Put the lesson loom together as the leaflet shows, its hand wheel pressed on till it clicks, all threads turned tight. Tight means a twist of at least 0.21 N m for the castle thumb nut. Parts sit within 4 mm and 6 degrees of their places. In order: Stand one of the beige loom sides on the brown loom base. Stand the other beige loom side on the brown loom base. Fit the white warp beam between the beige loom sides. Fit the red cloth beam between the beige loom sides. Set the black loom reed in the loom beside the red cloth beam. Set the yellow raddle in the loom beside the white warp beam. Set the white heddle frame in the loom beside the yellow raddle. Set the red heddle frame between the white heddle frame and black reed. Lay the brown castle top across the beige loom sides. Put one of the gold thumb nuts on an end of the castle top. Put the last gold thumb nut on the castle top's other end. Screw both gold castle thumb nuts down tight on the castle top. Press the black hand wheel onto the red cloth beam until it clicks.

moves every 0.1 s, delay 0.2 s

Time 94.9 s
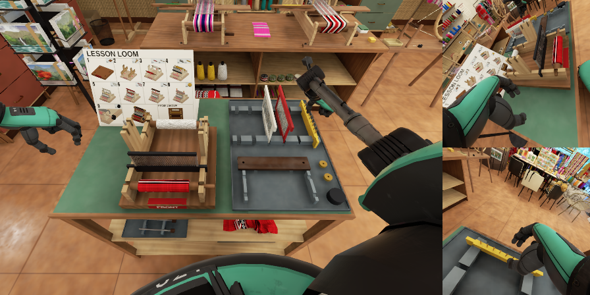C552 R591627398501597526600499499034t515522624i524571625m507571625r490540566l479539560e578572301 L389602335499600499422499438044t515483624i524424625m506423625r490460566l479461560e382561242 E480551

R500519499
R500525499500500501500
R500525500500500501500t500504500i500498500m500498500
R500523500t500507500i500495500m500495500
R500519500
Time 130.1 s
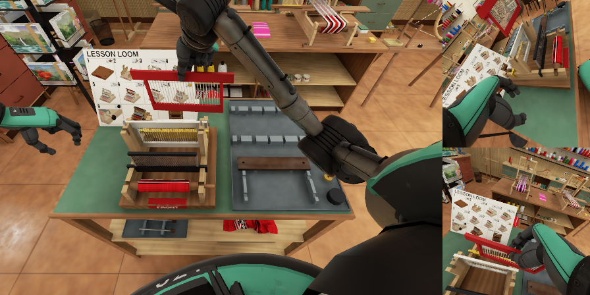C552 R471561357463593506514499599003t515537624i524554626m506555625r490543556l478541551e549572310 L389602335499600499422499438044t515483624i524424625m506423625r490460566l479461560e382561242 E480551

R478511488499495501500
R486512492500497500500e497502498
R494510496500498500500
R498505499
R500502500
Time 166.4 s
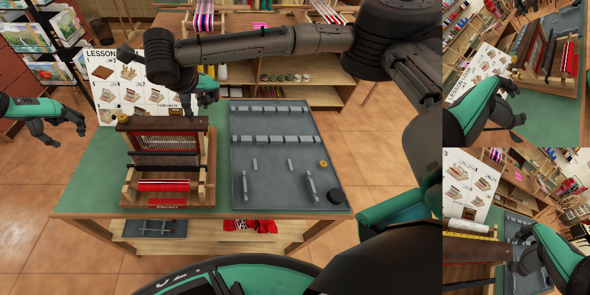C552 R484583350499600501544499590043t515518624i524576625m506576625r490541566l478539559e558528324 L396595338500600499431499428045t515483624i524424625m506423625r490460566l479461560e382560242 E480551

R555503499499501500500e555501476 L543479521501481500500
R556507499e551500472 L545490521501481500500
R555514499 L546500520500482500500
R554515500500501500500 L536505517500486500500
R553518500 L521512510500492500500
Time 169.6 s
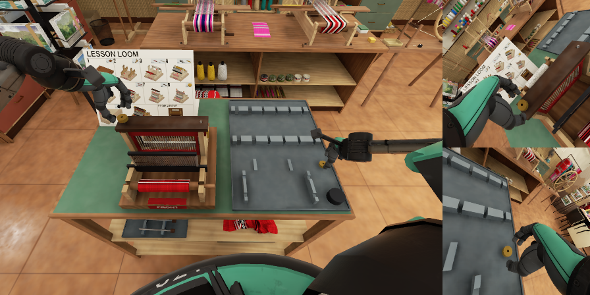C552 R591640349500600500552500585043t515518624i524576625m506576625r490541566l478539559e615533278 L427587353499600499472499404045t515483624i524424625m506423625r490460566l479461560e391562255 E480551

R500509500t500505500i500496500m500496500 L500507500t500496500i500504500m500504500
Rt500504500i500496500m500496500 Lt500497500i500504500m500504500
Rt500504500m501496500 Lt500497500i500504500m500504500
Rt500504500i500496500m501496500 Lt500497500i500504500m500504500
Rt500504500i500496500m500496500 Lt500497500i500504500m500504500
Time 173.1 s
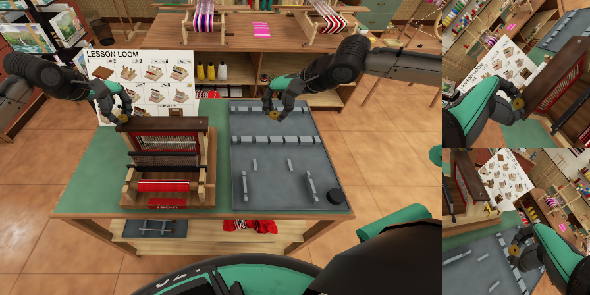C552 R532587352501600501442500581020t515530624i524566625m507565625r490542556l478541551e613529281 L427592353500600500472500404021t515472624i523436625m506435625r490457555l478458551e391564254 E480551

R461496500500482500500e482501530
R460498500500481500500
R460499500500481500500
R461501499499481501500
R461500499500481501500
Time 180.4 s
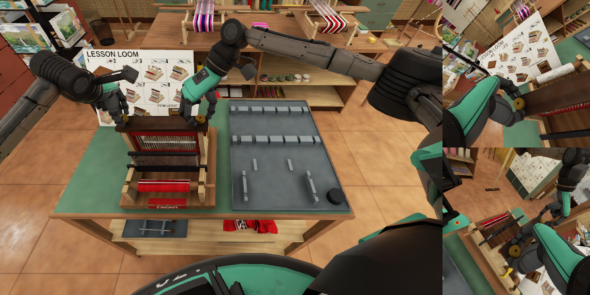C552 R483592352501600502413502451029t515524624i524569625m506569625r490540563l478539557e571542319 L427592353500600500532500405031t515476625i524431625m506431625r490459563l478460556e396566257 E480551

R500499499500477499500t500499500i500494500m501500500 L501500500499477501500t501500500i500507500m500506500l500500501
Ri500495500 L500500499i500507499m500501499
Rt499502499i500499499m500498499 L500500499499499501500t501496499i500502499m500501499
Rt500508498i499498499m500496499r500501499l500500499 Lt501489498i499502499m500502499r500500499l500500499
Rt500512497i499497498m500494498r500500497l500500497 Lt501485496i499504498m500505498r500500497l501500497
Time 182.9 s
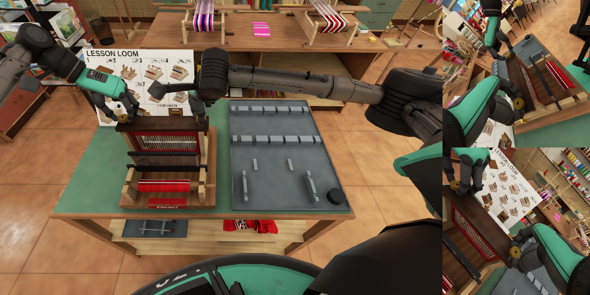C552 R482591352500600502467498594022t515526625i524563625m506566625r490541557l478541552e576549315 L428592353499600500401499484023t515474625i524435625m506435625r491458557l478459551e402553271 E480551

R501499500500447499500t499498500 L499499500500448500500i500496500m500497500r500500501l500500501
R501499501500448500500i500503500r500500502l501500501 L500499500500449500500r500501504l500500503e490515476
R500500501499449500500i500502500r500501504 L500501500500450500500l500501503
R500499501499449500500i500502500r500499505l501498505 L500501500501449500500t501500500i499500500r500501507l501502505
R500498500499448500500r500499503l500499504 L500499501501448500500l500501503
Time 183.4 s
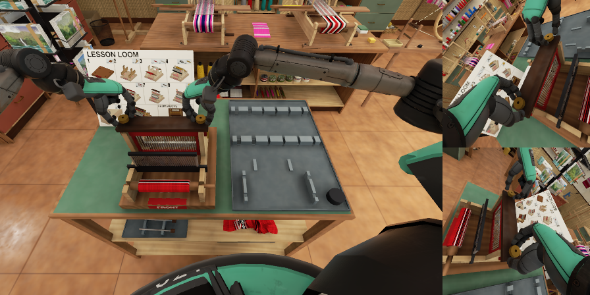C552 R482592352502600502407501538029t515524625i524568625m506569625r490541558l478541552e584544313 L427592353499600499447498415031t514476625i524430625m506431625r490459558l478459552e391562256 E480551

R500499500499444500500r500500502 L501500500500445500500r500500504l500500503
R499499500499441500500t500503500i500499500m500499500r500500504l500500504e452501517 L501500500499441500500t500497500i500502500m500501500r500500502l500501503
R499499500499441500500t500506500i500496500m500495500 L501500500499441501500t500494500i500505500m500504500l501501503
R499499501499445499500 L500500501499445502500r500500501
R499499500499470499500t500505500i500496500m500495500 L501501500499470502500t500498500i500505500m500504500
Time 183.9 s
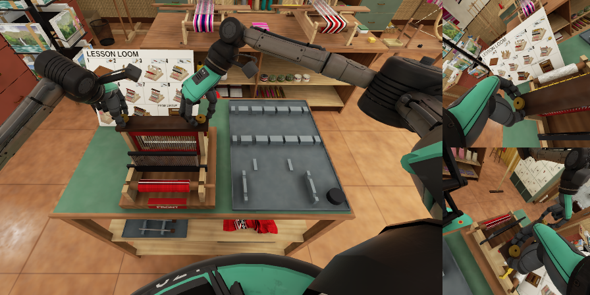C552 R483592352500600502416502446030t515524625i524569625m506569625r490541563l478540557e569546319 L427592353501600499538499408030t515476625i524430625m506431625r490460565l478460558e397567258 E480551

R499499499500501499500t499500500i500496500m500501500 L500500500499501501500t501500500i500505500m500504500
R501499498500530500500t500502499i500499500m500499500e531501495 L500499499499530500500t501496499i500501500m500501500
R501499498500548501500t500507498i499498499m500497499r500500499l501500499 L500499498500548500500t501490497i500501499m500502499r500500498l500500499
R500500499500558501500t502512497i499497499m500494498r500500497l501500497 L500500498500558500500t500485496i499503498m500503498r500500497l500500497
R500500500500561501500t503514496i499495498m500493497 L500500499500561500500i499505498m500505498l501500497
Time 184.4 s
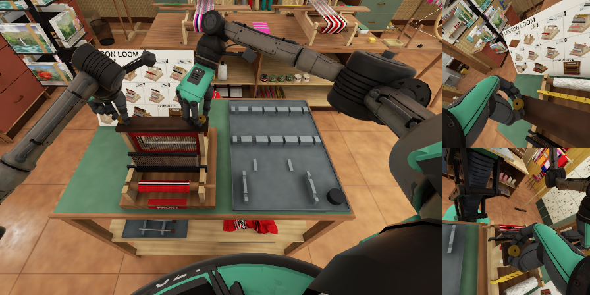C552 R482592352500600502435502424023t514527625i524565626m506566625r490540566l478539560e560545321 L427593353500600499564499423023t515474625i524436626m506436625r490460566l479461560e403568262 E480551

R499499499500557502500r500500497l501500497e540493484 L499499500500558499500i499506499m500506498r500500497
R499499499501552502500r500500497l501500498 L499499501501552499500r500500497l501499497
R499499499501549502500l500500498 L499499501501549499500
R498499499500550502500i499494499r500500497l500500498e508513492 L500499501500550499500t499488497i499505498r500500497l500500498
R498499499500551502500e495528494 L501499501500552499500r500500497l500500498
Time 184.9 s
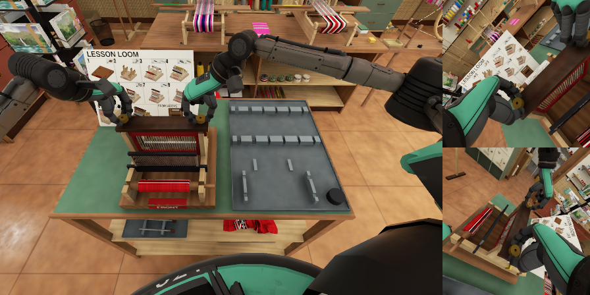C552 R483592352501600502401501513020t515530624i524565625m506565625r491540562l479539556e582544314 L427593352498600499470498405020t516470624i524436625m506435625r490460562l479461556e392564254 E480551

R498499500501553501500r500500497l500501498 L501499501500553499500
R499499501501553501500t501510498i499495499m500494498l500500498 L501499500500553499500t499489497i499504499m500504498
R498499501501544501500t500504499i499498499m500498499r500500499l500500499 L502499500500544499500t499496499i500502500m500502499
R499499501501530500500t499500500i500501500m500501500r500500502l500500501 L502499500499531499500t500501500i500499500m500499500r500500501l500500501
R499499501501504499500t501500500i500502500m500502500r500500502l500500502 L502499500499504499500t500501500m500499500
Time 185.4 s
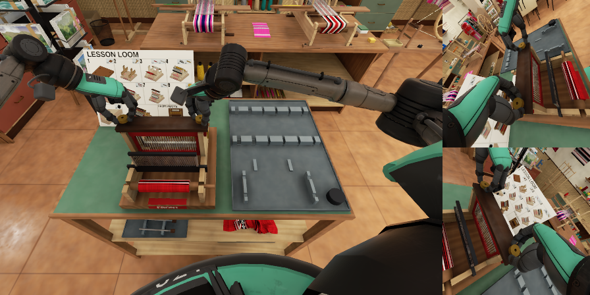C552 R482592352500600501448499586020t515530624i524565625m506565625r491540558l479540553e579553313 L427593353498600500407498464020t515471624i523436625m506435625r491460558l479460553e398557266 E480551

R500499500500477499500t501499500i500502500m500502500 L501499500500477500500t500501500i500498500m500498500
R501500499500457499500t501499499i500503500m500503500 L500500500500457500500t499501500i500497500m500497500
R501500499500446499500 L499499499500447500500t500502500i500497500m500497500
R501499500500444499500e515484498 L499499499500444500500i500498500
R501498502500446500500t500498500r500500502l500500501 L500499500500446500500t500502500r500500502l500500502
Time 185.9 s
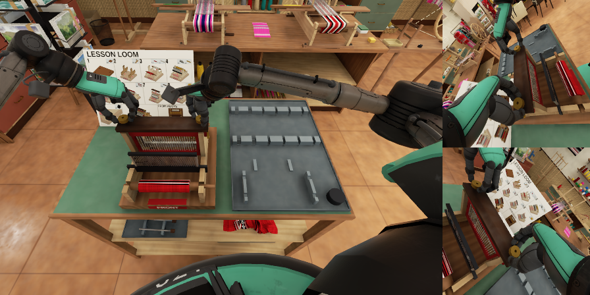C552 R482592352500600501443499582025t515527624i524567625m506568625r491540560l479540554e579553312 L427593353499600499410498457025t515474625i524433625m506433625r491460559l479460554e397558265 E480551

R501499502500447500500l501499502 L501500500501448499500
R500499501499447501500l501499502 L501500500501447500500i500499500
R500499501499445500500t500499501r500500502l500499502 L501500500500446500500m501499500r500500502l500500502
R500499501499442500500l500500503 L501500501500443500500
R499499500499440499500t500501500i500498500m500497500r499500504 L500501501499440500500t500496500i500502500m501502500r499500504l500501504
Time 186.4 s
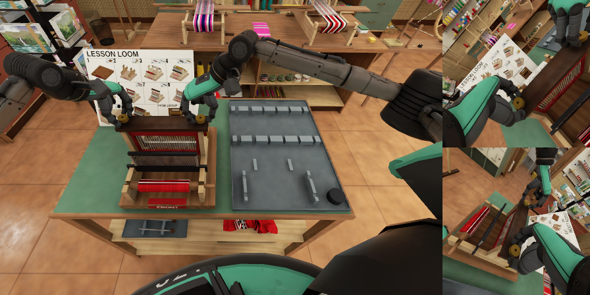C552 R483592352501600502400501500029t515525624i524569625m506569625r491540562l479539556e580549313 L427592352499600499483499402029t515476625i524431625m506431625r491460561l478460555e391564254 E480551

R499499500499441499500t500505500i500496500m500495500 L501501500499441501500t500494500i500504500m500504500
R499499500499448499500t500505500i500496500m500495500e450489513 L501500500499448501500e533498529
R500499500499476499500t500504500i500496500m500495500 L501499499499476501500t500500499i500504500m500504500
R500499500500507500500t500499500i500495500m500501500 L500499500499507501500t501500499i500504500m500504500
R500500499501534500500t500502499i499499500m500498499 L500500499499534501500i500504500m500499500
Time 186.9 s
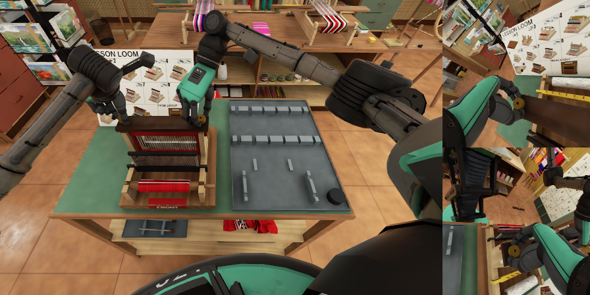C552 R482592352500600502445501416023t515527624i524566625m506566625r490540566l479539559e556548321 L427592353501600500573500431024t514473625i524434625m506434625r490460565l478461560e404568264 E480551

R501500499501551500500t500507498i499498499m500496498r500500499 L500500499499550500500t500497500i499500500m499500500
R501500499500559501500t501512497i499496498m500494498r500500497l500500498 L500500499500559500500t500491498i499502499m500502499r500499499l501499499
R500499499500561502500t501513497i499494498m500493498l501500497e550497482 L500500499500561499500t500488497i499505498m500506498r500500497l501499497
R499499499500558502500t502512497r500500497 L499499499500558499500t500488497i499506498m500506498
R499499499500555502500r500500497l501501497 L499499500500555499500r500500497l501500497
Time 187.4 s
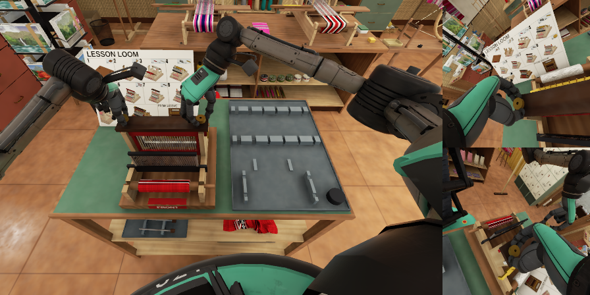C552 R482592352501600502409502459021t514529624i524565625m506565625r490540565l479539559e571550317 L427593353499600499525499403022t516472624i523435625m506435625r490460565l478461559e395566257 E480551

R499500499500554502500e513511489 L499499500500554499500m500507498r500500497l501500498
R498500499501555501500r500500497l500500498e499528490 L500499500500555498500l500500498
R498499500501556501500r500501497l500500498 L501499500500556498500m500506498r500500497l500500498
R498499500501555501500 L501499500500556499500
R499499500501549501500t502506498i499497499m500496498r500500499 L502499500500549499500t499494499i500503500m500503499r500500499
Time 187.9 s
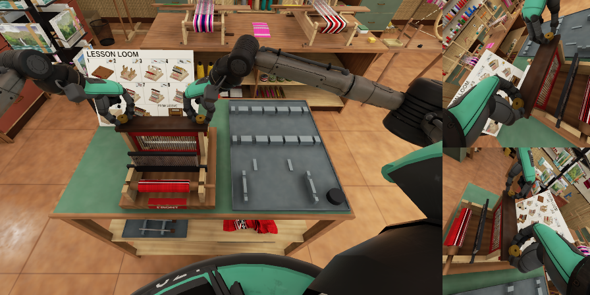C552 R482592352501600501415500553020t514529624i524564625m506565625r490540561l479540555e582553310 L427593353498600499433498426020t516471624i523436625m506435625r490460561l479460555e392561258 E480551

R499499501501537501500t500501500i500499500m500499500r500499502l500500501 L502499500500536499500t500499500i500501500m500501500r500500501l500500501
R499499500501515500500t500499500i500501500m500501500 L502499500500515499500t500501500i500499500m500499500
R500499500500487499500t500499500i500502500m500502500 L500499500500487500500t500501500i500498500m500498500
R500500499500464499500t500499500i500503500m500503500 L499500500499463500500t499501500i500497500m500497500
R501500499500450499500t500498500i500503500m500503500 L499500499499449500500t499501500i500497500m500497500
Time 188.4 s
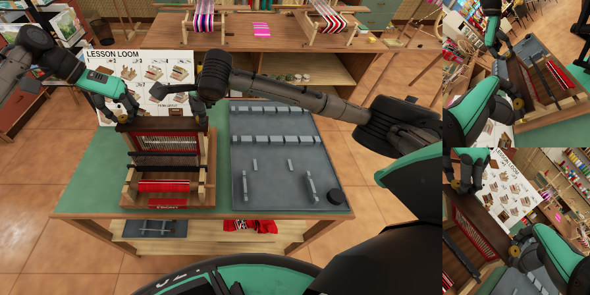C552 R482592352499600501470498595022t513527624i524564625m506565626r490539560l478540554e573560312 L427592353500600500401500487023t517473625i523436625m506435625r490460560l478460555e403553271 E480551

R501500499500444499500 L500499499500444500500
R501498501500443500500m500502500r500500501l501500501e509486501 L500499500501444500500m500498500r500500501
R501498501500445500500t501499500i500501500r500500502l501499502 L500500500501445500500i500499500r500500502l500500502e494515481
R501499502499445500500l501499502 L500500500500445500500t499501500i500498500r500499503
R500500501499444500500i500501500r500500502l500499502 L501500500500444500500r500499504
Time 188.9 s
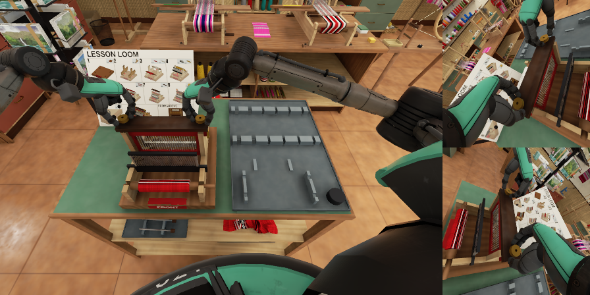C552 R482592352501600502409501542028t514525624i524568625m506569626r490539561l479540554e582554310 L427593353499600499443498418028t516475624i523432625m506432625r490460561l478460555e391562256 E480551

R500499501499441500500r500500502l500500502 L501500501500442500500r500500502l501500502
R500499500499439500500t500501500i500499500m500498499r500501503l500500503 L500500501500440501500t499498500i501501500m500502500r500500503l501501503
R499499500499440499500t500505500i500496500m500494499 L500500500499441501500t500495500i501504500m500505500
R499499500499445499500m500495500 L501500500499444501500t500495500
R500499500499463499500t500504500i500496500m500496500 L501500500499462501500t500499500i500505500m500505500
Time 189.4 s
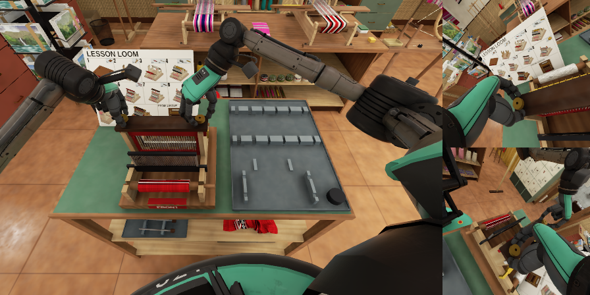C552 R483592352500600502416501446029t515525624i524569625m506569625r490539564l479539558e567553317 L427593353500600500538499408029t515475624i523431625m506431625r490460565l479461558e397568258 E480551

R500499499500483499500t500499500i500496500m500501500 L501500499499483502500i500505500m500505500
Rt500501500i500499500m500499500 Li500505500m500501500
Rt500507498i499498499m500497499r500500499l500501499 Lt501496499i499501500m500501499
R501500500500501499500t501513497i499496499m500494498r500500497l500500498 Lt501490498i499503499m500503498r500500498l500500499
R501500500500508500500t501514496i499495498m500494497l501500497e508499500 L501500500499508500500t501486497i498505498m500507498r500500497l501500497
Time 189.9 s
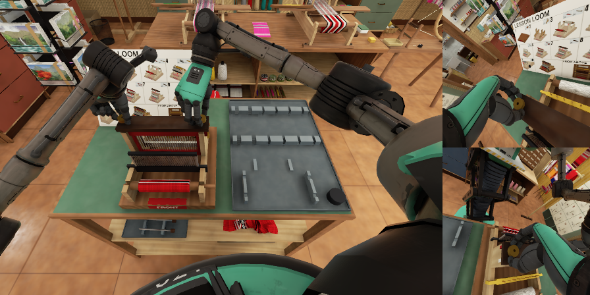C552 R482592352499600502456501410024t515526625i524565626m506566625r490540566l479539559e552551321 L427592353499600500581501441023t515474625i525436626m506436626r490460566l479461560e408568266 E480551

R501500499500518500500t502509498i499496499m500496499r500500497l501500497 L501500500500518500500t501488497i499506498
R501500499500534500500r500500497 L500499500500534499500r500500497l501499497
R500500499500548501500t502510498m499495499r500500497l500500498 L500500499500548499500t501488497r500500497l501500497
R500500499500558501500t502512497i500495499m499495498r500500497l500500498 L499500499500557499500t501486496i499506498m499505497r500500497
R500500499500561501500m499494498r500500497l500501498e552501482 L499499499500561499500t500487496r500500497l500500498
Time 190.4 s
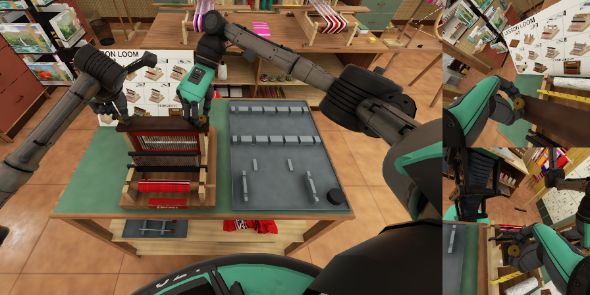C552 R482592352501600502435502424021t514528624i523565625m507564625r490540562l479539556e558552320 L428593353499600499564500423021t515472624i524436625m507437626r490460563l479461557e404569263 E480551

R500500499500560502500l500501498 L499499499501560499500i499507498r500500497l500500498
R500500498501557502500t503512497r500501498l500501498e532500484 L499499500501557499500t499488497m500506498
R499500497501555502500e515517484 L500499500500556499500t499489497i499508498r500499498l500499498
R498500498501556501500e497531486 L500499500500557499500
R498500499500558501500i499494498r499501499l500501499 L501499500500557498500
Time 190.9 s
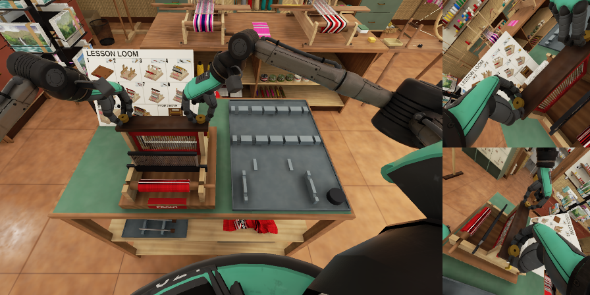C552 R483592352501600501401501516020t514529624i524565625m506564625r491540558l479540552e580553312 L427593353499600499467498406020t516471624i524435625m506437625r491460559l479461553e392565254 E480551

R499500500501557501500 L501499500500556498500r499499499l500499499
R499500500501550501500t502507499i499497499m500497499 L502499499501549499500t500493499i499504499m500503499r500499499
R499499500501537501500t500501500i500500501m500499500r501499501l500499501 L502499499501537500500t500499500i500499500m501500500r500501500l500500501
R499499500501515500500t500499500i500501500m500501500 L501499499500515500500t501500500i500498500m500499500r500501501l500501501
R499500500501487499500i500502500m500502500 L500500500499487500500t500500499i500497500m500498500
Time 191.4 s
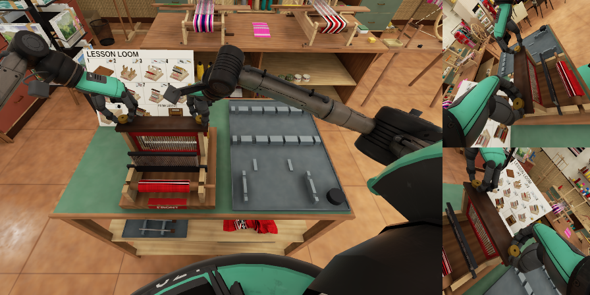C552 R482592352500600501456499590020t514528624i524564625m506564625r490542557l478541551e574565309 L427593353500600499404499473020t515472624i524437625m506437625r490459557l479459551e400556268 E480551

R500500499500464499500t501499500i500503500m500503500 L499500500500463501500t500500499i500497500m499497500
R501500499499448499500t501499499i500504500m500504500 L499500499500448501500t500501499i500497500m500497500
R501500499500442499500t500498499 L499499499500441500500t500503500i500497500m500497500
R502499501500441500500t500499500 L499499500501441500500t500502500
R501499501500442500500m500501500r499499502l500500502 L500500500501442500500m500498500r500500503l501501503
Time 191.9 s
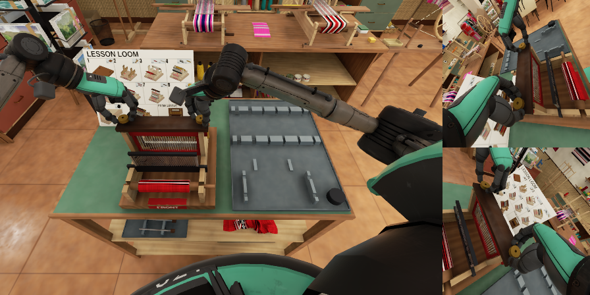C552 R482592352501600501433500574026t514526624i524568625m506567625r491540558l478540552e578563308 L427593353499600499415498447026t515474624i524433625m505434625r490460558l478460552e396560263 E480551

R501499502499442500500t501500500r499501504l500500503 L501500500501442500500r500500504
R500499501499441500500t501500500r499500505l500499503 L501500501500441501500r500501504
R500499501499439500500r500499504l501498503 L501500501500440501500r500500502l500500502
R500499500499439500500t500503500i500497500m501497500r500500505l501499505 L500500501500439501500t500498501i500503500m501503500r500500504l500500505e526504525
R500499500499441499500t500504500i500496500m501495500 L500500500500441501500t500496501i500504500m501505500l500500504
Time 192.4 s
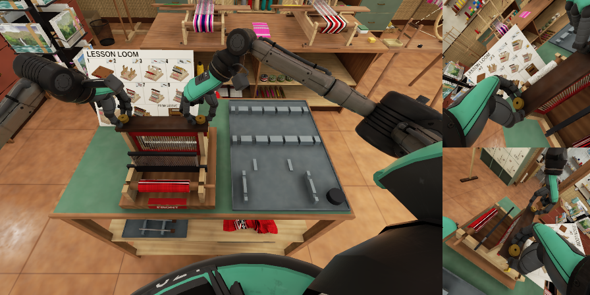C552 R483592352501600502402502480029t515525624i524569625m506569625r490541561l478540555e573559313 L427593353500600499503499400030t515476624i524431625m506431625r490460562l479461555e393566255 E480551

R500499500499451499500t500504500i500496500m500495500 L501499500500451502500i500505500m500505500r500500503
R500499500499479499500t500504500i500495500m500495500 L501499499499479502500i500505500m500505500
R500499499500510499500t500499500i500499500m500499500 L500499500499510501500t501500500i500505500m500501500
R501499499500536500500t500505499i499498499m500498499r500500499l500500499 L499500499499536501500i500505500
R500499499500552501500t501509498i499496499m500496498r500500497l500500497 L500500499500552500500t500493499i499501500m500502499
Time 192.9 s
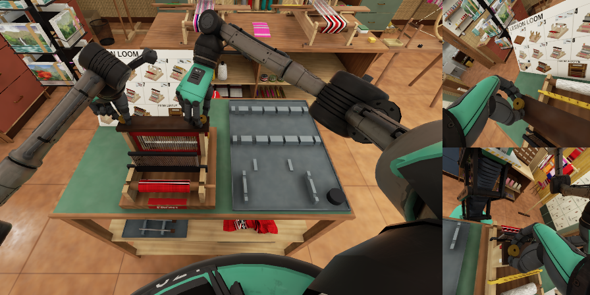C552 R483592352500600501449501414022t515528624i524566626m506565626r490541566l479539560e553554320 L428593353500600500576500435023t515474625i524436625m506435626r490460566l479461559e406568265 E480551

R500500499500560501500t502513496i499494498m500494497l501500497e552509482 L500500499500560500500t500487497i499503499m500505498r500499498l500499498e467492473
R499500498501562501500t503512497r500500497 L500500499500562499500t500483495i498506497m499507497r500500497l501500497
R500500498501561501500t503512497i499494499m499494498r500500497l501501497 L499499499500561499500t500486496i499507497l501500497
R499499498500559502500i499494499e525510482 L499499499501560499500r500500497l501499497
R499499498500559502500r500500497l500500498 L499499500501560499500t499488497i499508498r500500497l501500498
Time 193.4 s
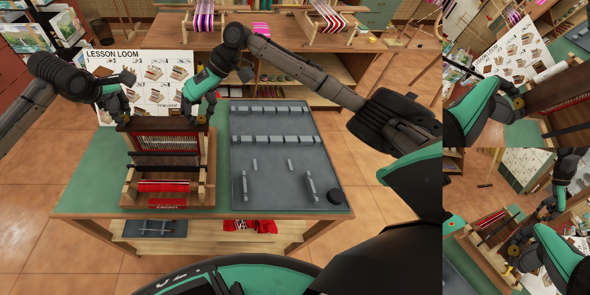C552 R483592352502600502402502482020t514529624i524565625m507564625r490541563l479539557e573559313 L428593353499600498501498400020t516471625i524436626m506437625r490459564l479461558e393565255 E480551

R498500498501559502500m500494498r500500497l500500498 L500499500500559499500r500500497l500500498
R498500499501558501500 L501499500500558499500r500500497l500500498
R498499499501555501500t503510498i499495499m500495499 L502499499500554498500t499490497i499506498m501505498
R498499500501543501500t501504499i500498499m500498499r500500501 L502499499500543498500t500496499i500502499m500502499r500500501l501500500
R498499500501528501500t500499500i500501500m500501500l500500501 L502499499500528499500t501500500i500499500m500499500l500500501
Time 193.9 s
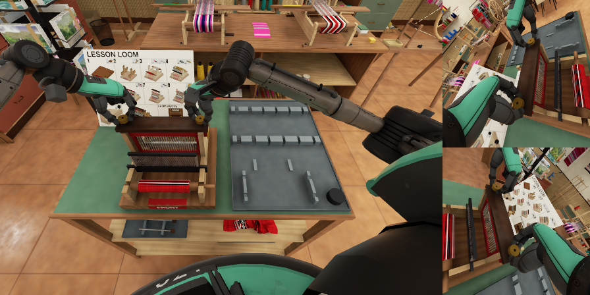C552 R482592352501600501434500575020t514529624i524565625m506564625r490540559l479540553e577564308 L427593353498600499414498449020t515471624i524437625m505437625r491460560l479460554e395558263 E480551

R499499499501501500500i500502500m500502500 L501499499500501500500t501500500i500497500
R500499499500475499500t501499500i500503500m500503500 L500499500500474501500t501500499i500497500m500497500l500500501
R501500499500454499500t501499500i500503500m500503500 L499500499500454501500t500500499i500496500m500497500
R501500499500444499500t501498500i500503500m500503500 L499499499500443501500t501502500i500496500m500496500
R501499500500440500500 L499499500500439500500t501503500
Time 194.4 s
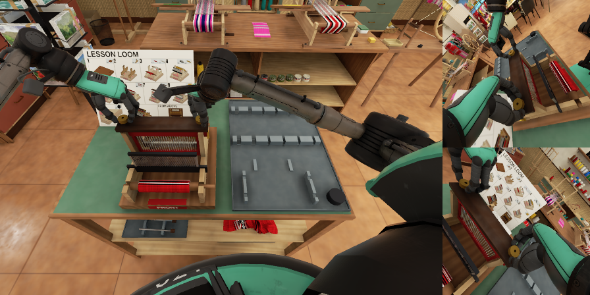C552 R482592352500600501456499590024t513526624i524566625m506565625r490540560l479540554e573566308 L427593353499600499404499472024t515474625i524435625m506436625r491460561l479460555e400555268 E480551

R501498501499440500500m500501500 L500500500501440500500t500502500r500500501e491518475
R501499501499440500500m500501500r500500502l500500502 L501500500501440500500m500499500r500500502l500500502
R500500501499439500500t501500500m500501500r500501503l500499504 L500500501501439500500r499499503
R500500501499438500500r500501503 L500499501500438501500m501499500r499499503
R500499501499437500500t501501500i500499500m500498500r500500504l500500504 L500500501500438501500t499499500m501501500r500500503l500501503
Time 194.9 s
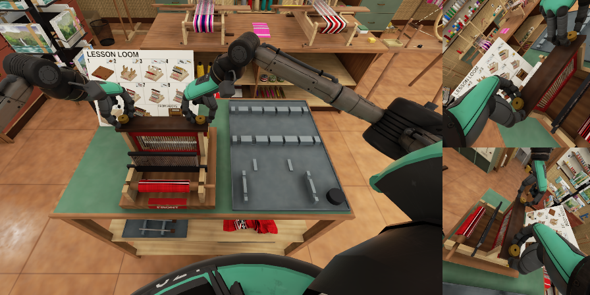C552 R483592352502600502400501509029t514525624i524569625m506569625r490540560l479540554e577560310 L427593352500600498474498403030t516477624i524431625m506432625r491460562l479460555e392565254 E480551

R500499500499440500500t501505500i500495500m500495500 L501499501500440502500t499496500i500504500m501504500
R500499500499445499500 L501499500500445502500
R500499499499470499500t500504500i500495500m500495500 L501499499500470502500t500496500m500504500
R500498499500500499500t500499500i500499500m500499500 L501500499499501501500t501501500i500504500m500504500
R501499499500530499500t500505499i499497499m500498499l501500499 L499500500499530501500m499500500
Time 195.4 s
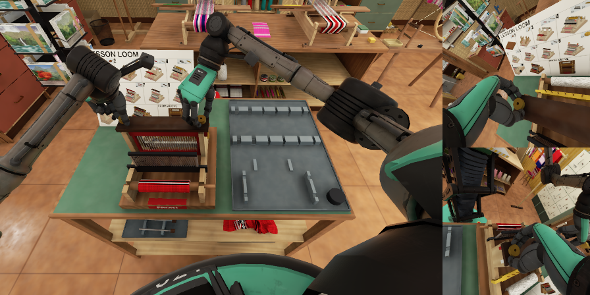C552 R483592352499600502443501418023t515528624i524567626m506565626r490541565l478539560e554556319 L427593353501600500571499430026t514475624i524434625m507434625r490460566l479461559e405569264 E480551

R500500499501548500500t500510497i499495498m500496498r500500497l501500497 L500500499500548500500i500504500
R500500499500558501500t501513496i499494498m500494497 L499500499500558500500t500496500i499500500m500501500
R500499499500561501500 L499499499500561500500t501490498i499503499m500504499r500500498l500499499
R500499499500561502500t502512497i499493499m500494498r500500497l501500498 L500499499500561499500t501486497i499505498m500507498r500500497l501500497
R499499499501560502500l501500498 L500499499501561499500i499507498l501499497
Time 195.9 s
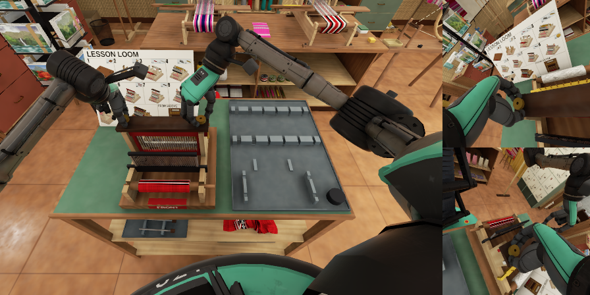C552 R483592352501600502411502455020t514529624i524565625m506564625r490541563l479539557e566560315 L427593353499600499529499404024t515475624i524436626m506435625r490460566l479461559e397568257 E480551

R498499499501559502500r500500497l500500498e517510486 L500499500501560499500i499509498m500507498r500500497
R498500499501559501500i499494498r499500497l500500498 L500499500500560499500r500500497l501499498
R498500499501558501500 L501499499500558498500l500500498
R498499500501556501500t503512497l500500498 L502499499500557498500i499508498m500506498r500500498
R499499500501547501500t501506499i499498500m500498499l500500499 L502499499500547499500t500495499i499503499m500503499
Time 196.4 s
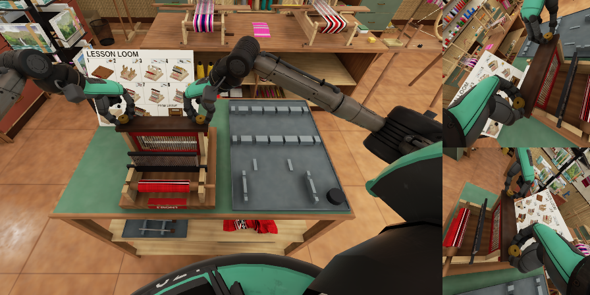C552 R482592352501600501417500556020t514529624i524564626m506564625r490540560l479539554e579564307 L427593353498600499431498428020t515471624i524435626m506437625r491460562l479460556e394562259 E480551

R499499500501534501500t500501500i500500501m500501500r501500501l500500501 L502499498500534499500t501500500i500499500m500499500r500500501l500500501
R499499500500509500500t500499500i500501500 L501499498500509500500t501500500i500498500m500498500
R500500500500482498500t501499500i500502500m500502500 L501499499499482500500t501500500i500497500m500497500
R501500499500459498500t501499500i500503500m500502500 L500500500499459501500t501500500i500497500m500497500
R501500498500446499500t501498500i500504500m500504500 L499500499500445501500t501502500i500496500m500497500
